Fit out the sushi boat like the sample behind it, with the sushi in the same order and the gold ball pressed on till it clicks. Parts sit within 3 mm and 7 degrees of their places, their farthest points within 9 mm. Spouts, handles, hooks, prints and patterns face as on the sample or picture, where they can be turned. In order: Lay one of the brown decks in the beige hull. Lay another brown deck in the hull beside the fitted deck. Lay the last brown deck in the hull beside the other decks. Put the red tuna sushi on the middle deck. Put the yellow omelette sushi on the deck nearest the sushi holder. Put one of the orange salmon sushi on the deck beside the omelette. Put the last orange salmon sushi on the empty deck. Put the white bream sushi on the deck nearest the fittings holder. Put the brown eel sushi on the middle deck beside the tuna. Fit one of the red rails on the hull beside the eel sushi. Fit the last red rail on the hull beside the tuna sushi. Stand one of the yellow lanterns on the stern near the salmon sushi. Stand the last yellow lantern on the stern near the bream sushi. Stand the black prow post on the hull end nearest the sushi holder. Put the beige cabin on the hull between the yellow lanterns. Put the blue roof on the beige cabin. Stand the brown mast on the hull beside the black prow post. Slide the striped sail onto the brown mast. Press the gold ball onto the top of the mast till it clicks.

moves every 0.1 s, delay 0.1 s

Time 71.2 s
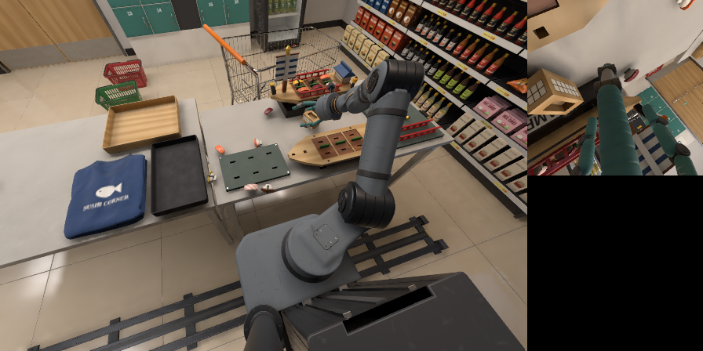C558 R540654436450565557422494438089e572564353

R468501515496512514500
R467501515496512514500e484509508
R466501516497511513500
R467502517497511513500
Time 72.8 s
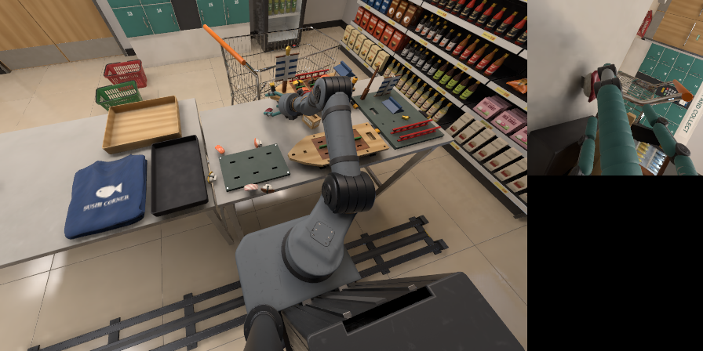C558 R508665465447553567416458467089e550585374

R501512503500497500500
R499514505499497500500
R495512507
R492509509
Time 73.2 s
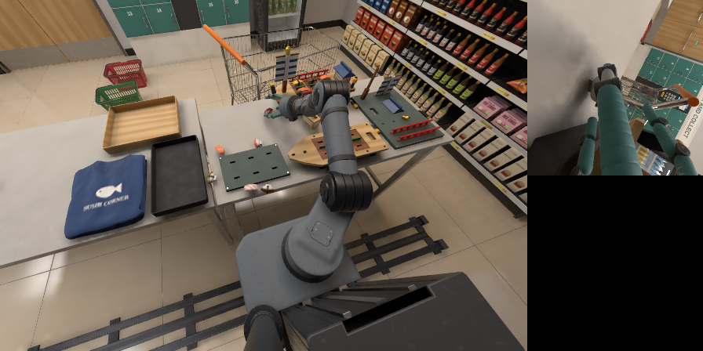C558 R507671467444553564417457464089e550591377

R493507509
R496505505
hold
hold
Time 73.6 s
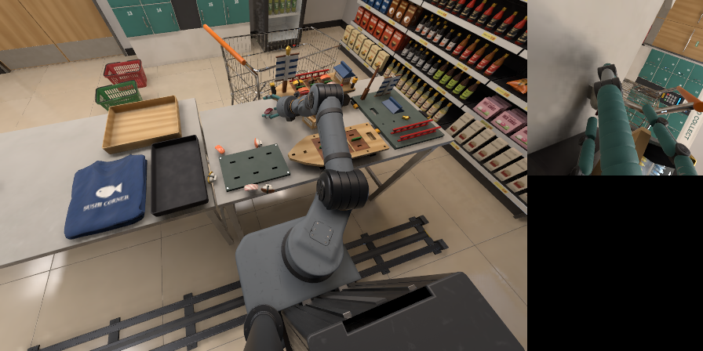C558 R505673469445553564417457464089e548594378

R500499500500500500477
hold
hold
hold
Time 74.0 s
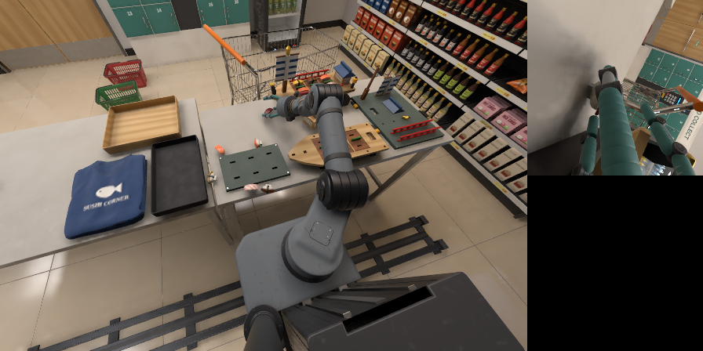C558 R505672469445553564417457464075e548594378

hold
hold
R501500499
R506498493
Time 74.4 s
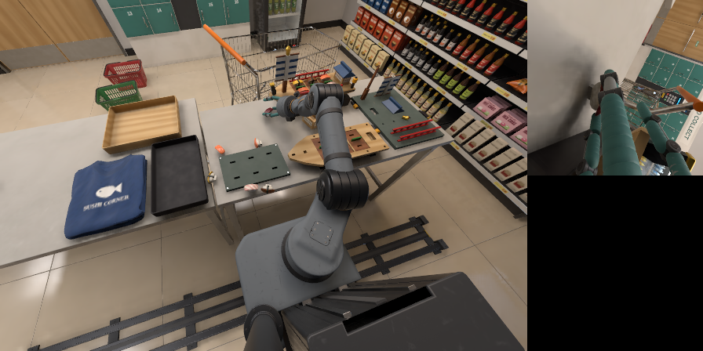C558 R505672469445553564417457464070e548594378

R512496486
R516494482
R516495481e515490489
R514496483e514491488
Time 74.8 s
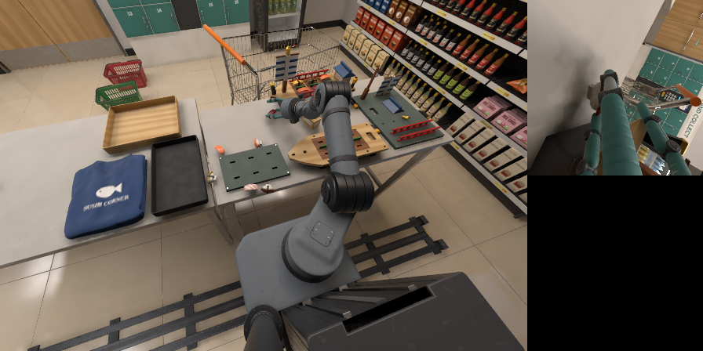C558 R511671462445553565417458464070e553589374

R512496486
R507498492
R502500497
hold
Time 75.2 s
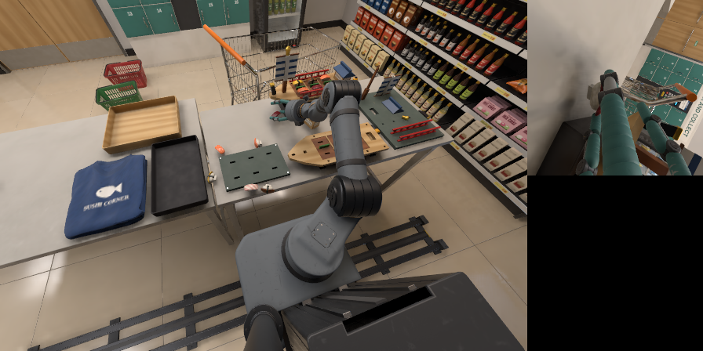C558 R515670458445553564417457464070e556587372

hold
R490489502
R480477502
R478468491500502499500
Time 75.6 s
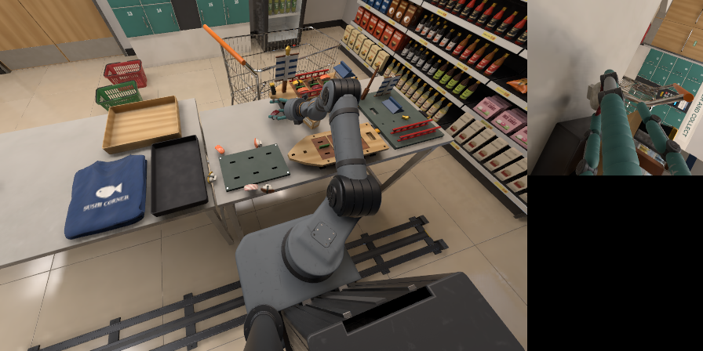C558 R510665459444553564417457464070e553583371

R485463478500503499500
R500467465499504500500
R512476456498505500500
R518482453498505500500
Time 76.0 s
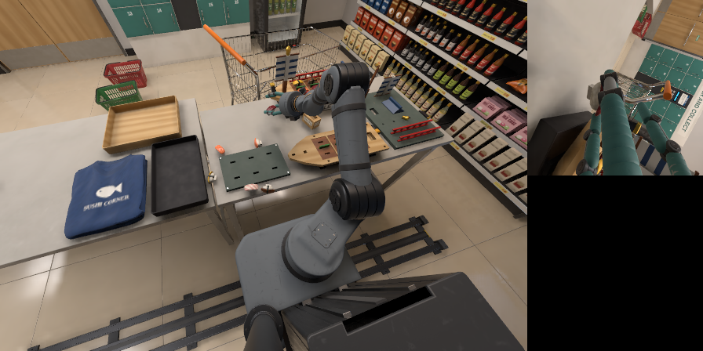C558 R510650442451554568414458471070e552566357

R520483452498505500500e513473458
R520483451498505500500e513473455
R520482451498506499500
R520483452498506499500
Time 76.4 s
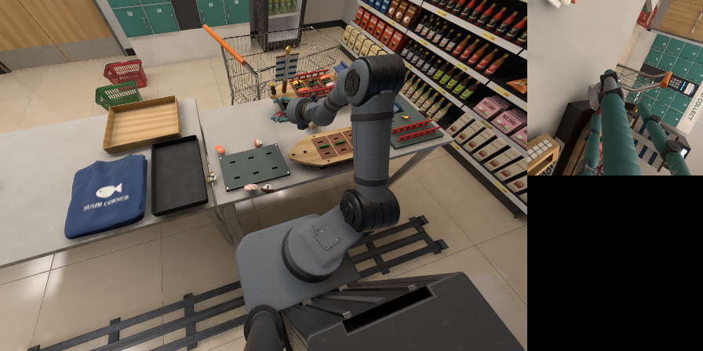C558 R519642421458556571411459481070e556553338

R521485453498505500500
R527487455498506500500
R534491459498507499500e516486455
R542499467497508499500
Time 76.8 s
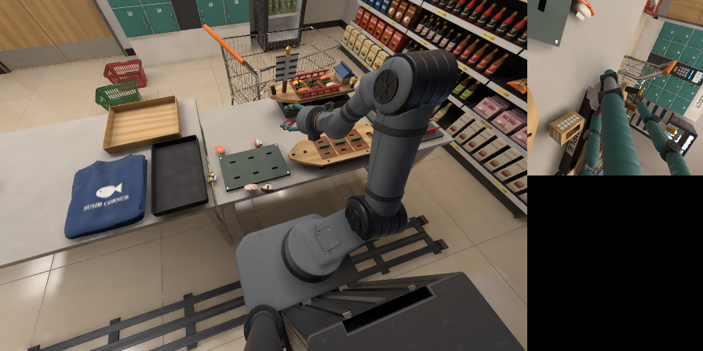C558 R530637403465558574409459489070e562545318

R548505475497509499500
R552513487498509499500
R553518495498509499500
R554519498498509499500
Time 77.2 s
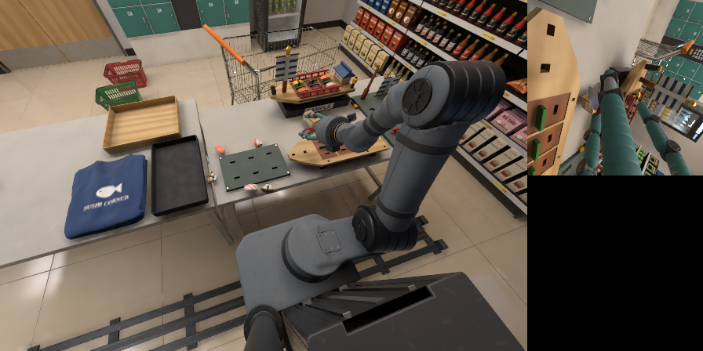C558 R552642396476561576408460503070e570545313

R554519500498509499500
R553520501498509499500
R552520500498508499500
R549519497499506499500
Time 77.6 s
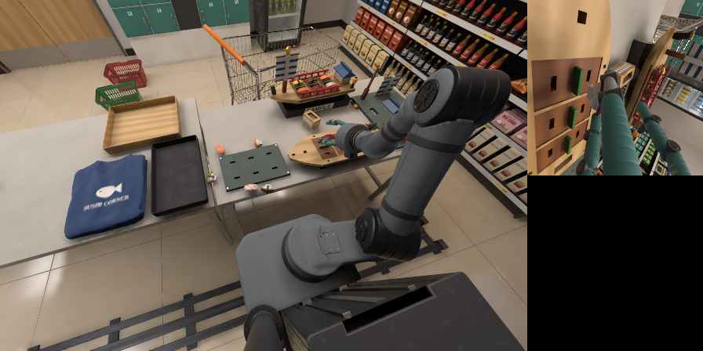C558 R578652396487563576409461516070e580550318

R545517495499504499500
R536514494
R526511495e519507504
R514506497
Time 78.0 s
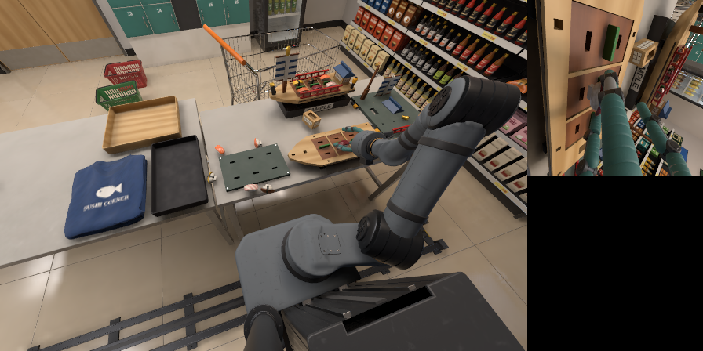C558 R591657394489564576409462518070e591555319

hold
hold
hold
hold
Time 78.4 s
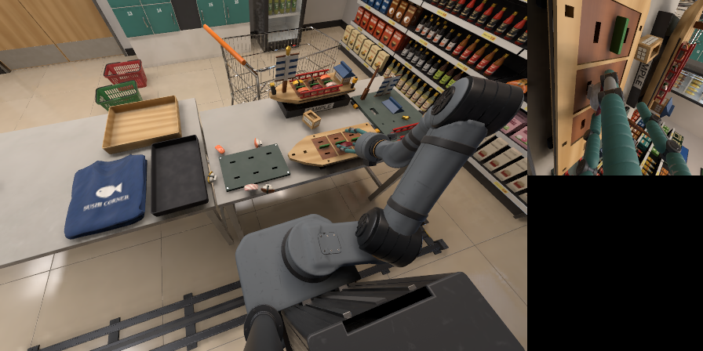C558 R592657394489564576409462519070e591555320

hold
R500500501
R499502502500501500500
R499504502
R498504501
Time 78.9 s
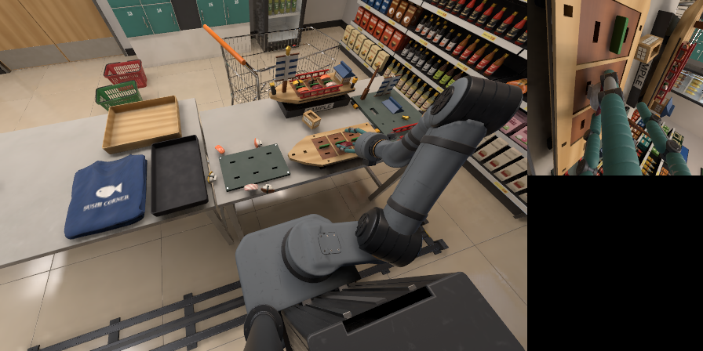C558 R592658394490564576410462520070e591556321

R499504500
R500505500
R500505500
R500506499e503502507
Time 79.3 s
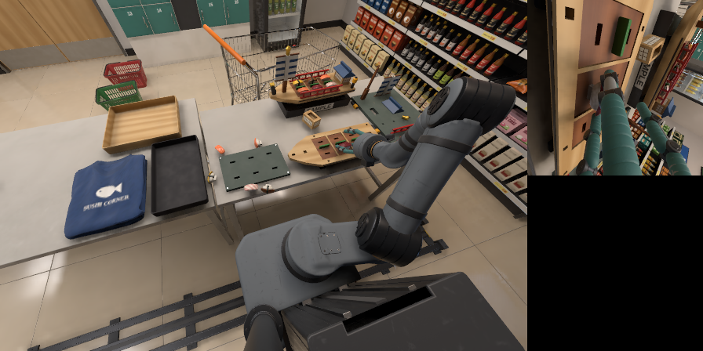C558 R592660395490564576410462520070e592557322

R500505500e503502508
R500505500e502502505
R500500500
hold
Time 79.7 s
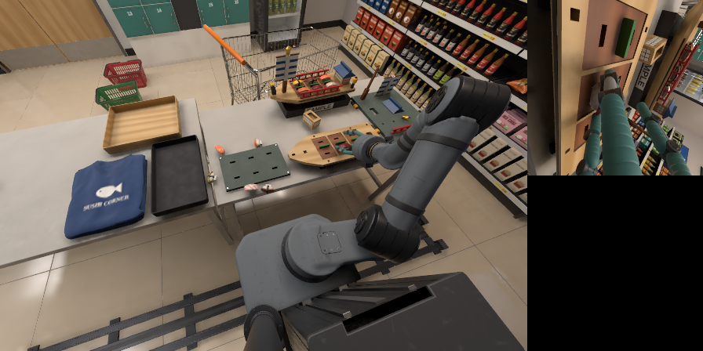C558 R592661395490564576410462519070e593558324

hold
hold
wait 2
R499500500500500500512
hold
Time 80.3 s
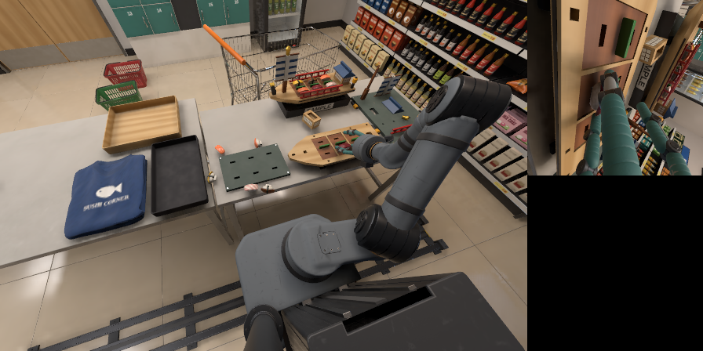C558 R592661395490564576410462520070e592557324

hold
hold
R501499499
R502494492
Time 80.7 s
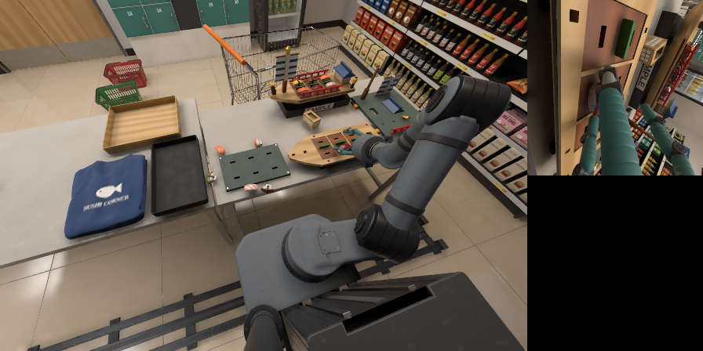C558 R592661395490564576410462520082e592557324

R502487484
R502480484
R502479490
R501486496
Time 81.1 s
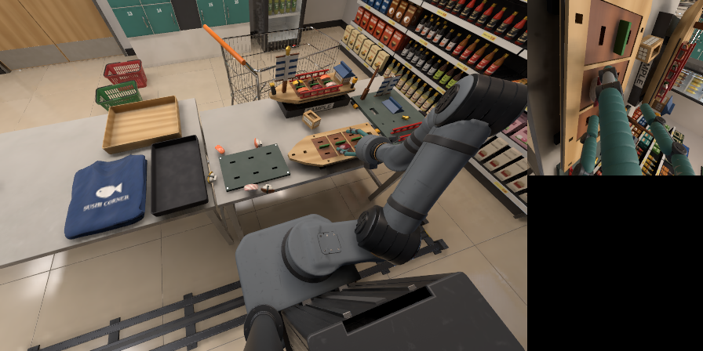C558 R593654389490564576410462520082e590551315

hold
hold
hold
hold
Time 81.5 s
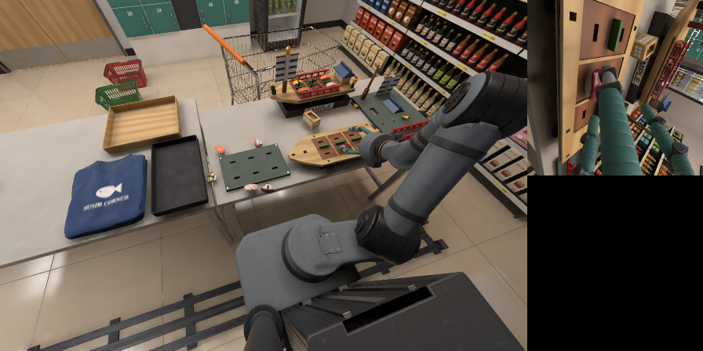C558 R593652388490564576410462520082e590550314

B500506500
B500518500
B500532500
B500543500
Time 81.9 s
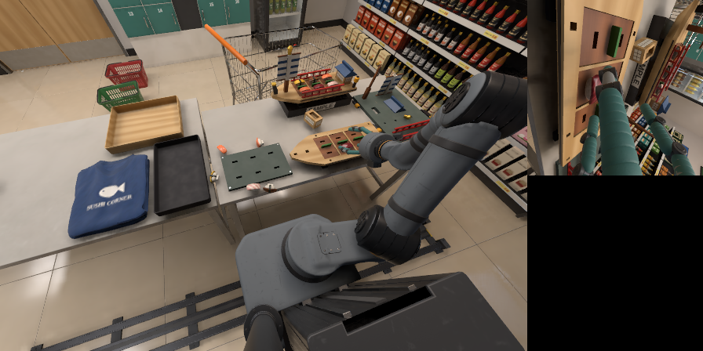C558 R592652388489564576410462519082e592550315

B500552500
R500500500 B500558499
B501561499
B501560500
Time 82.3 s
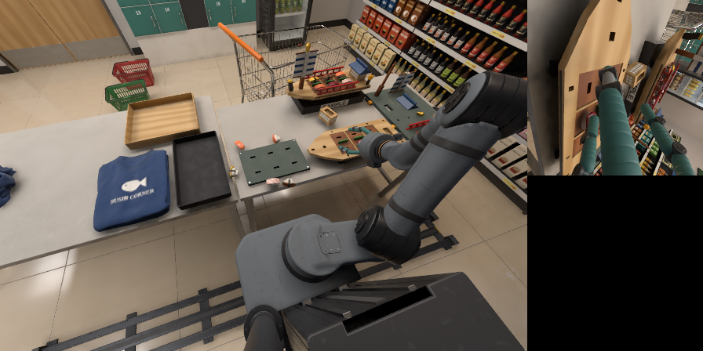C558 R593652389489564576410462519082e590550314

B500556500
B500549500
B500539500
B500528500
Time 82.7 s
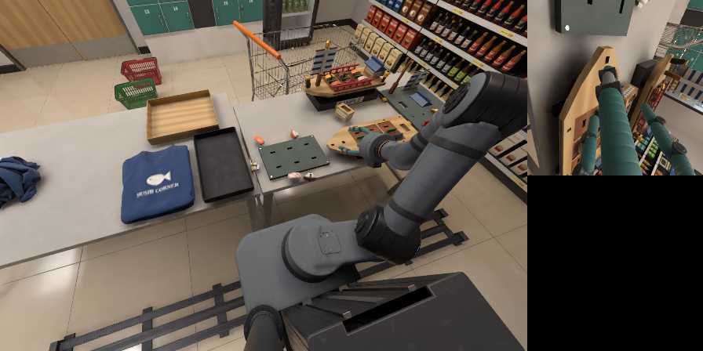C558 R593652389490564576410462520082e591550314

B500515500
hold
hold
hold
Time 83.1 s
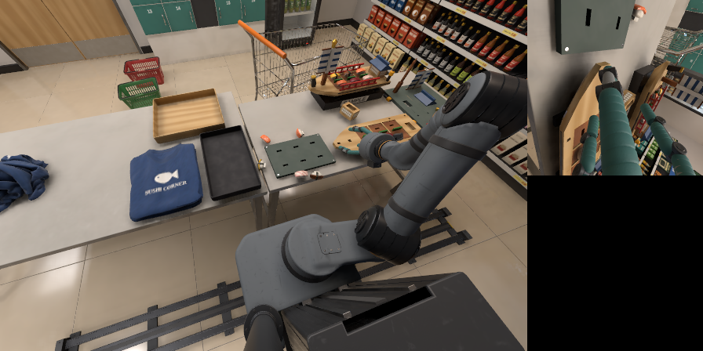C558 R593652388490564576410462520082e589550314

hold
hold
hold
hold
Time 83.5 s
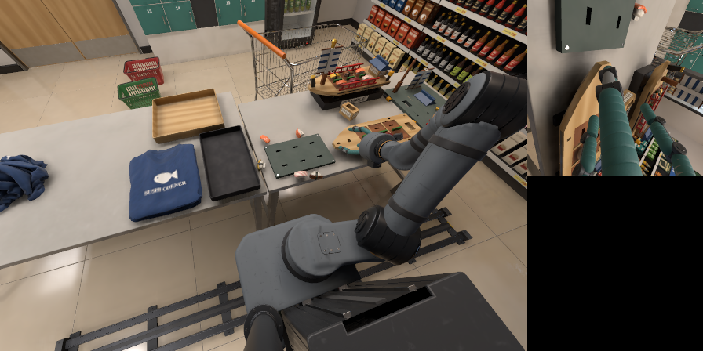C558 R593652389490564576410462520082e590550314

R489501499497498499469
R477503497493495498500
R465505496489493497500
R458506495486491497500
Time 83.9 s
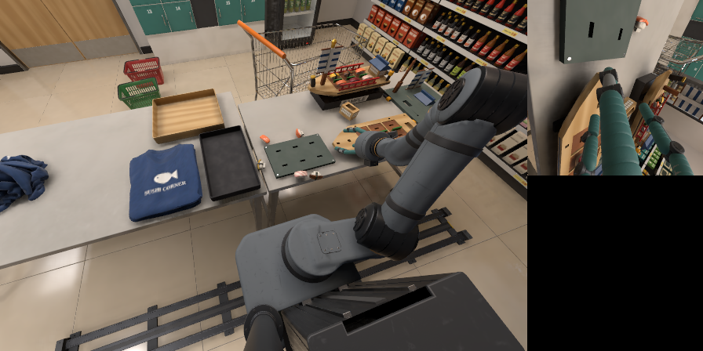C558 R584653387487571569408466517070e584547315

R455506494485490497500e472490503
R456506494485490496500e474493503
R459505495487491496500e474494509
R462505495488492497500e474494515
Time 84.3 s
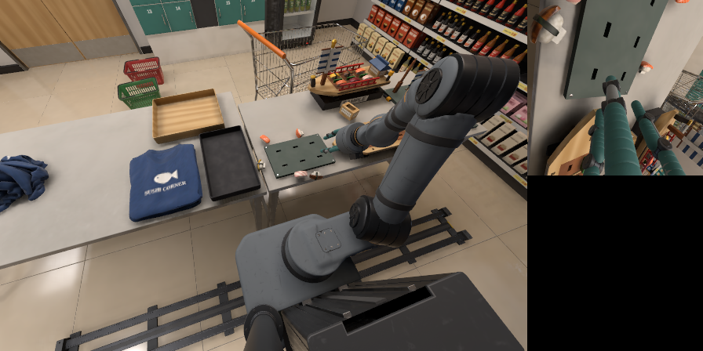C558 R562656385482586547403475508051e572543318

R463506496488493498500e473494519
R464505496488493498500e470495522
R463505495488492497500
R460506494486491496500
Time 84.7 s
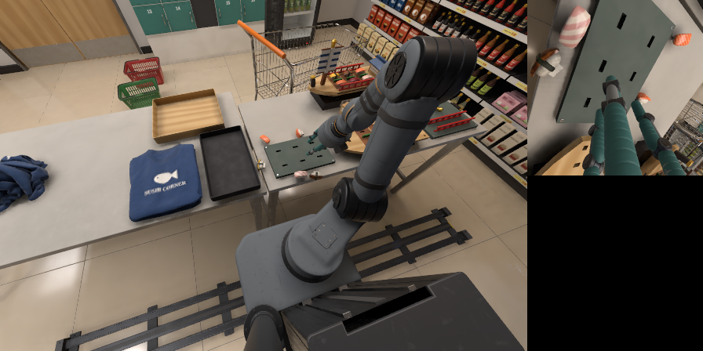C558 R546658383481594529402480500051e559541326

R456507493485491496500
R456507493485491496500
R456506492485491496500
R457506492485490496500
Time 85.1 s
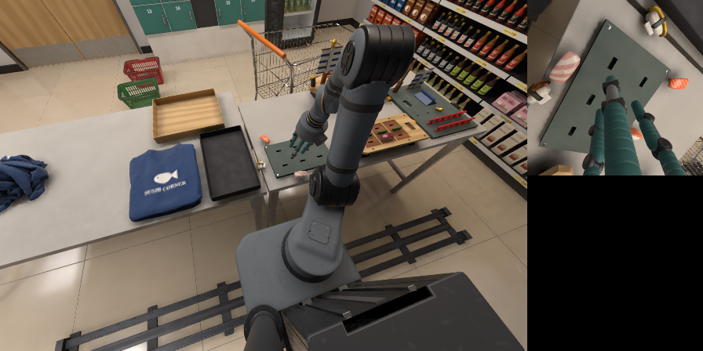C558 R527661379484599504402485490051e542542337

R456506493485490496500
R456507494486490496500
R457508494486491497500
R459510494487491497500
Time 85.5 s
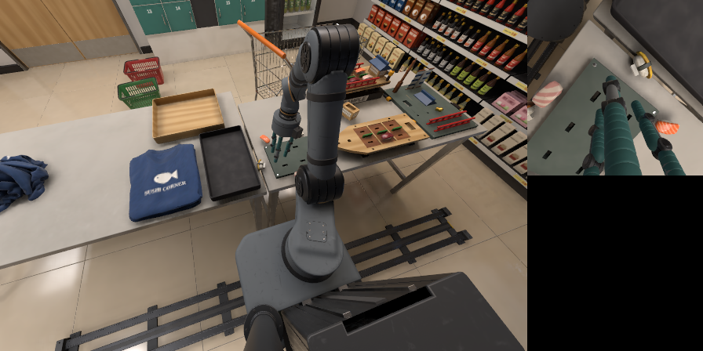C558 R510663377490598483403487480051e526548350

R464511495488492497500
R471509496491494498500
R479507497494495499500
R489504498497497500500
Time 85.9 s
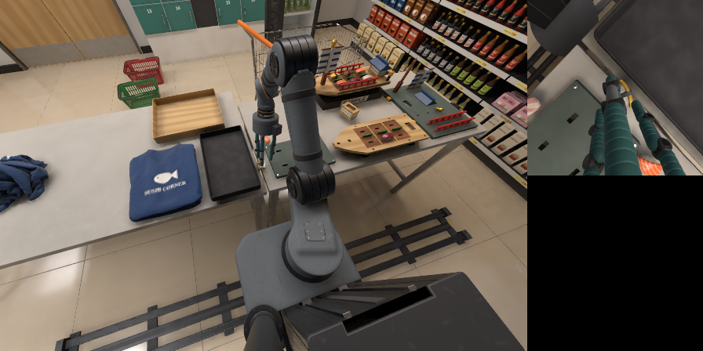C558 R496667375497595467405487472051e514556359

hold
hold
hold
hold
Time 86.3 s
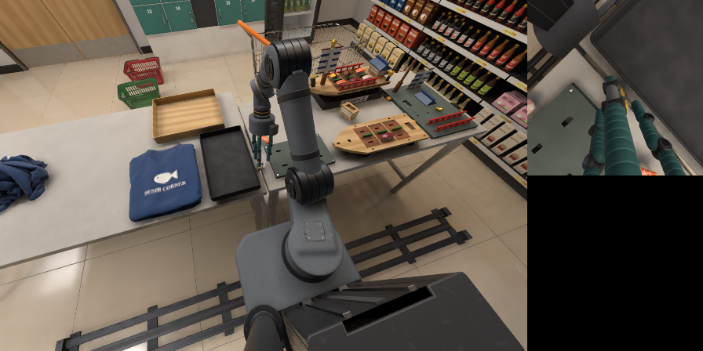C558 R496667375497595467405487472051e513557360

R500506501499498501503
R501512501498496503500
R501517502498495503500
R501518502498495502500
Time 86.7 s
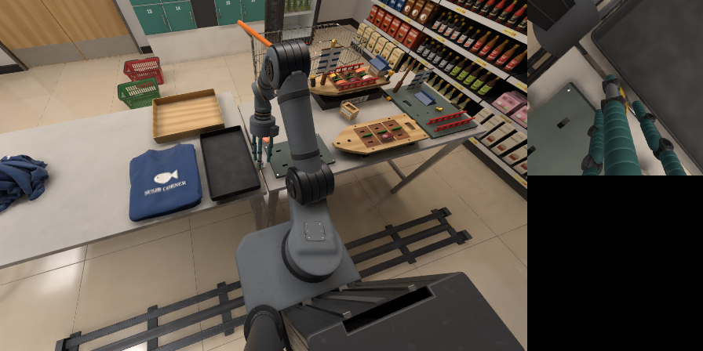C558 R496673376496593465407483466054e513560363

R500516501499497501500
R500513500500499501500
R500507500
hold
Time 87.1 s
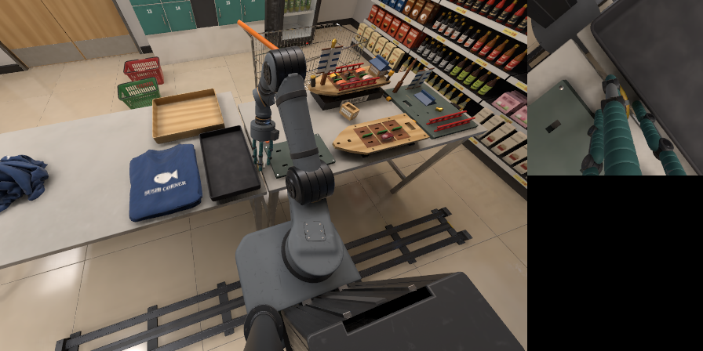C558 R496678376496593464408482465054e512564367

R500500500
R500500500500500500484
hold
R500500500
hold
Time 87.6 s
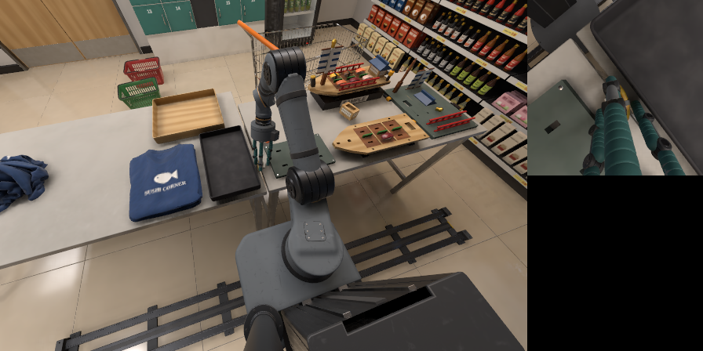C558 R496678376495593464408482465045e512564367

hold
hold
R500499500
R500493500
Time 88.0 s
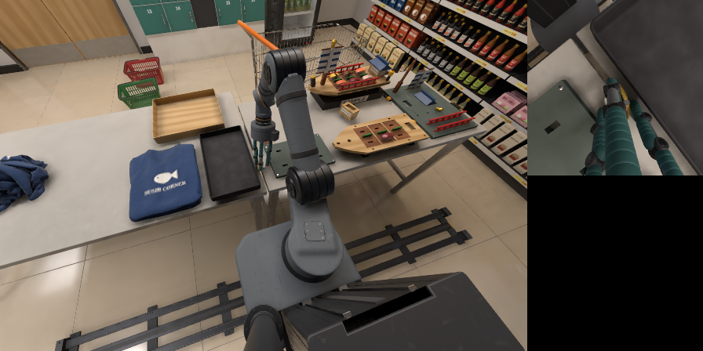C558 R496678376495593464408482465043e512564367

R500487500
R500485500
R500487500
R500493500
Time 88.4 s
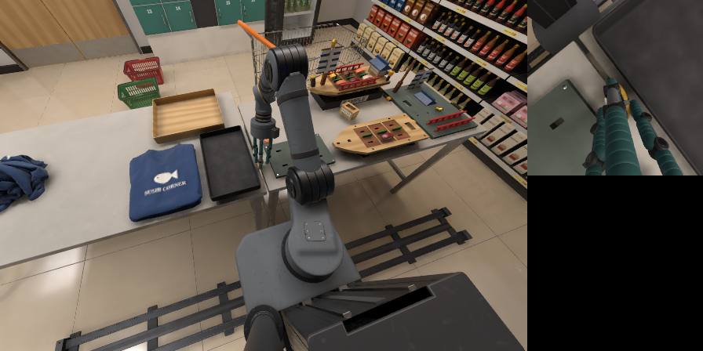C558 R496672376495593464408482465043e513561364

hold
R500500500
hold
R502499501500499500500
R512497502500495500500
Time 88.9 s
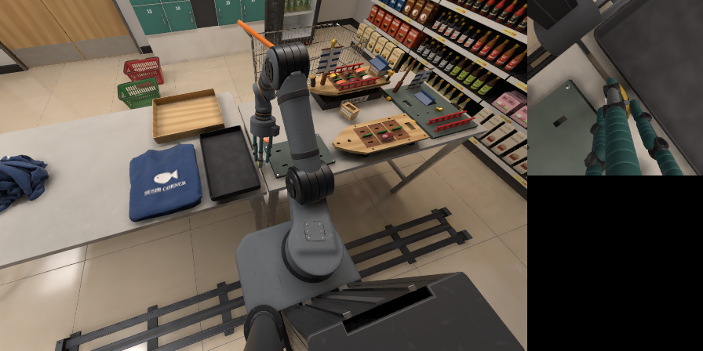C558 R497671376496593464408482465043e513561364

R525494504500491500500
R538491505500487500500
R546490507500483500500
R548491507500482500500
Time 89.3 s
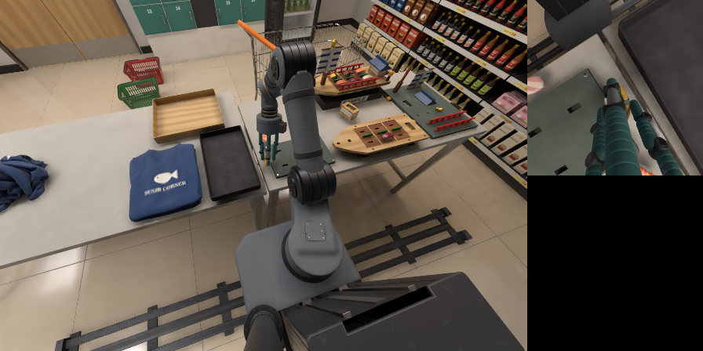C558 R509668378501593464415482450043e521559363

R548492507500482499500
R548492507500481499500
R548492508500481499500
R549493508500482499500
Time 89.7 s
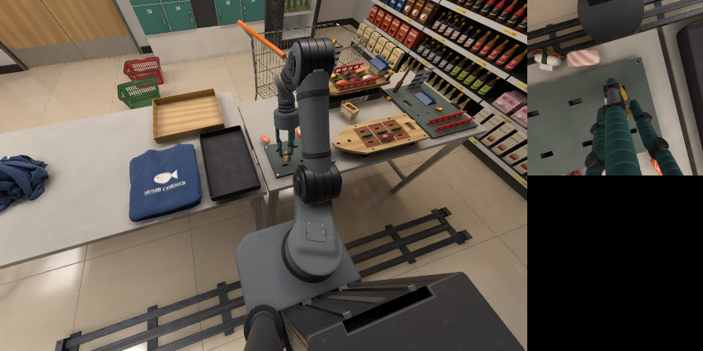C558 R533664381512593466435482426043e530557362

R548493507500482500500
R548493507500482500500
R548493508500482499500
R548493508500482499500e524499494
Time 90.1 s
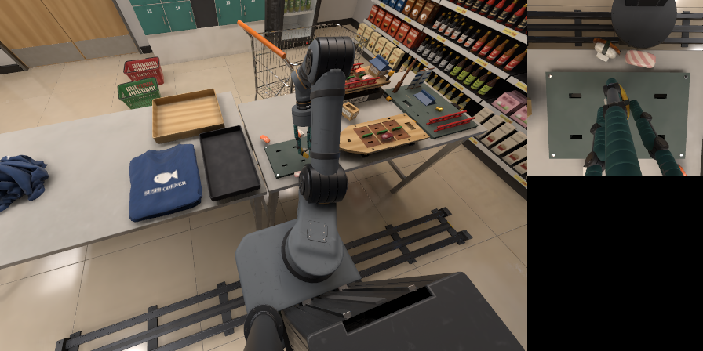C558 R552661384520593470455482413043e540556360

R548493508500482499500
R548493507500482500500
R547493507500482500500
R548493508500481499500
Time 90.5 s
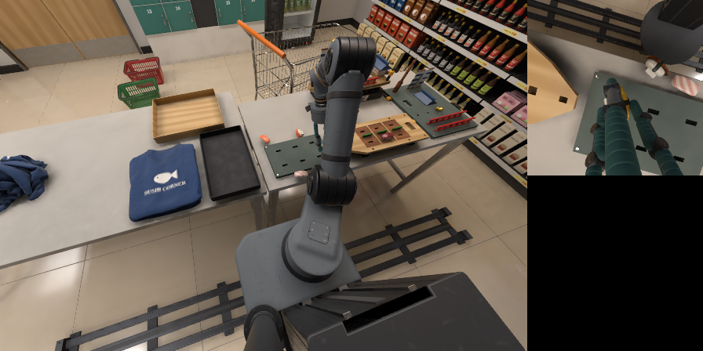C558 R576658388528593478484481403043e550555357

R548494508500481499500
R549497508500482500500
R548501508500483500500
R544505507500484500500
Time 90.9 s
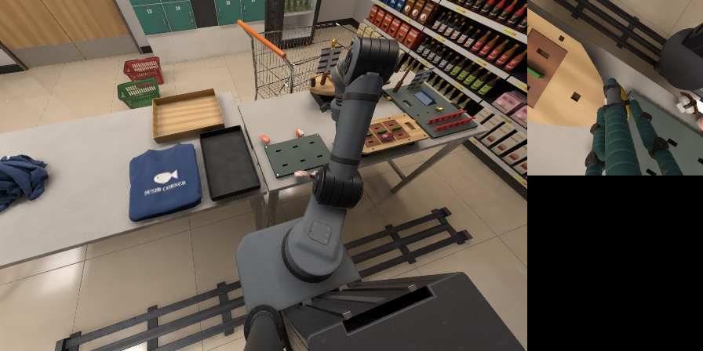C558 R595656391532593485509481402043e561555355

R538507507500486500500
R531508505500489500500
R524507504501491500500
R513504502501495500500
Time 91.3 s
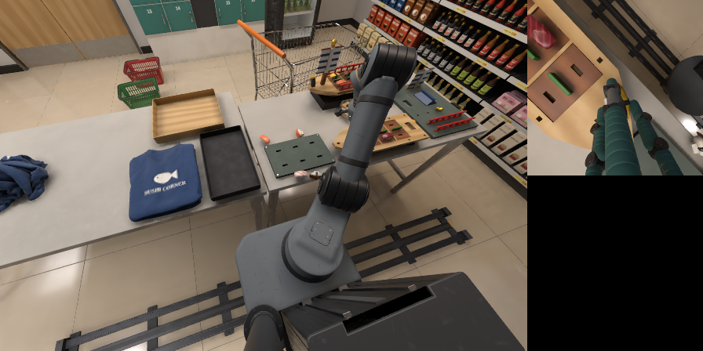C558 R611660394534594492529481406043e569558355

hold
hold
hold
R500500500
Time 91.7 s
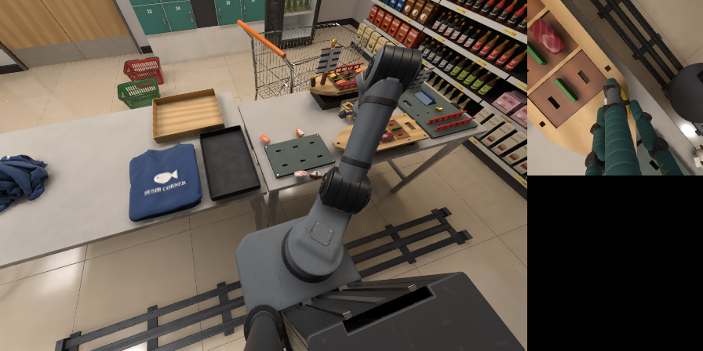C558 R612660394534594493530481406043e570558354

R500502501
R499503502500499500500
R498504502500499499500
R498504502
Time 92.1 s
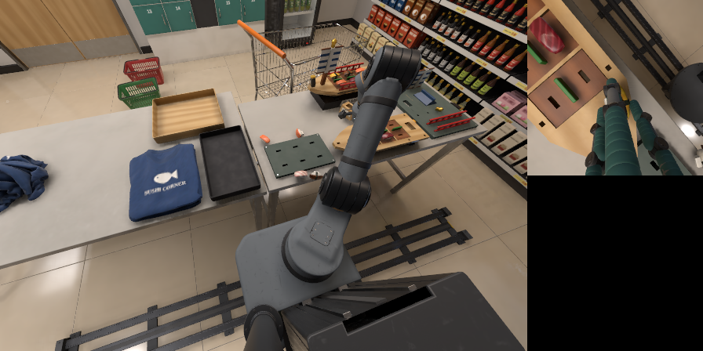C558 R612661395535593493531481407043e569559355

R498504502
R499503502
R500502501
hold
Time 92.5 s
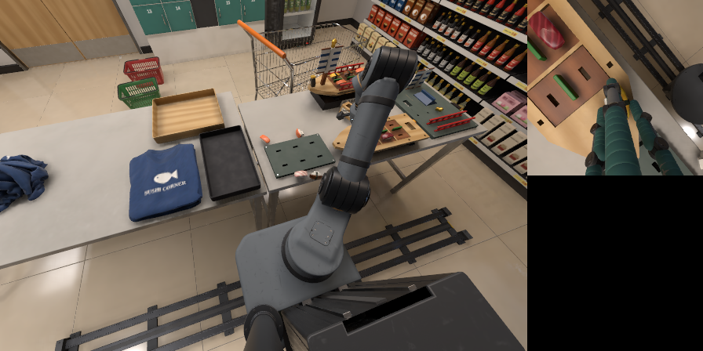C558 R612663396535593493531481407043e569560356

hold
R500501500500500500510
hold
hold
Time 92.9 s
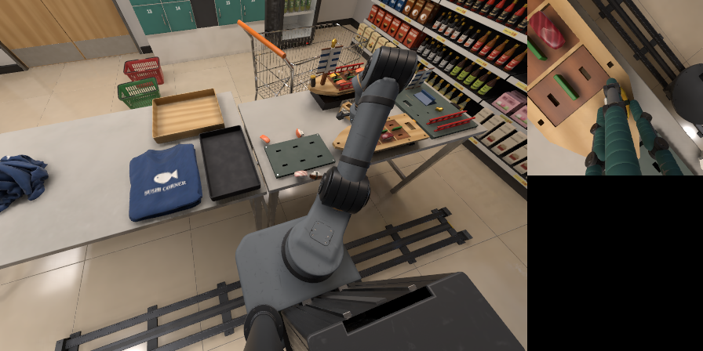C558 R611663395535593493531481407051e569560356

R500500500
hold
hold
R498495500
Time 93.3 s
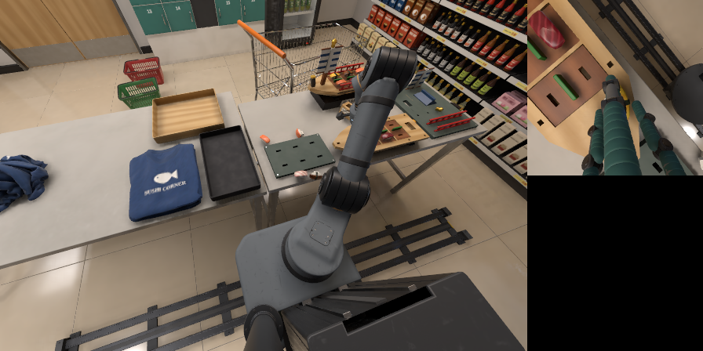C558 R611663395535593493531481407053e569560356

R495486501
R492479501500499500500
R492477501501498500500
R494479499503495501500
